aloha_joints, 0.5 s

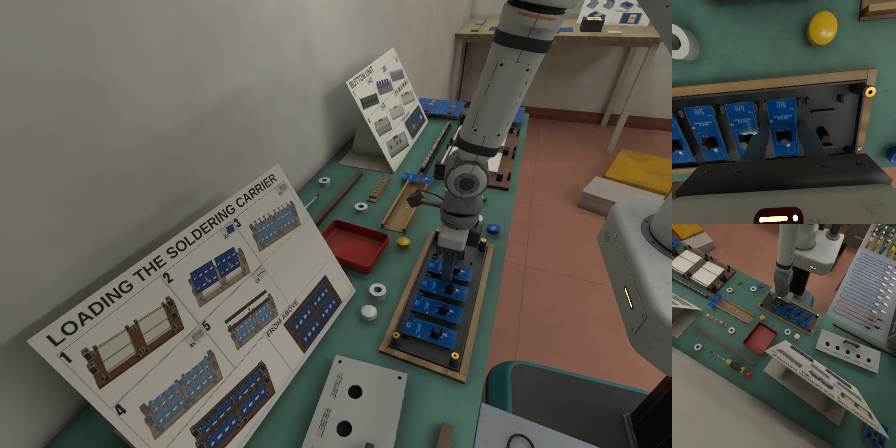R joints -5 38 131 1 11 11, 441 33 824, 0 0 -100, -11 -99 0, 43. Torso joints 539. Base. Camera 451 613 1370, 30 -73 -61, -94 -33 -6
[-0.084, 0.655, 2.295, 0.010, 0.189, 0.188, 0.39, 0.539, 0.000, 0.000, 0.000]

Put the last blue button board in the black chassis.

[-0.064, 0.585, 2.300, 0.010, 0.254, 0.168, 0.40, 0.539, 0.000, 0.000, 0.000]
